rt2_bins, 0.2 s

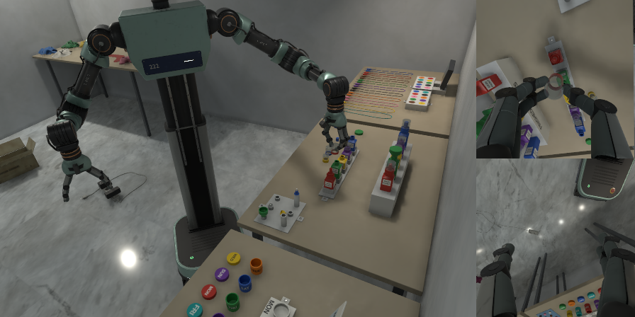R 410 -386 222, 0 0 -100, -21 98 0, 126, tips 0 -75 146, 12 74 147, -12 74 147. L 439 549 212, 7 3 -100, -92 -37 -8, 19, tips 0 18 144, 12 -18 146, -12 -18 145. Base. Camera 1419 -7 897, -82 14 -55, 23 97 -9

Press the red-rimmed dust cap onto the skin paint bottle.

0 128 128 128 128 128 128 0 128 128 128 128 128 128 128 128 128 135 120 113 127 129 107 247 128 128 128 128 128 128 128 128 128 128 128 128
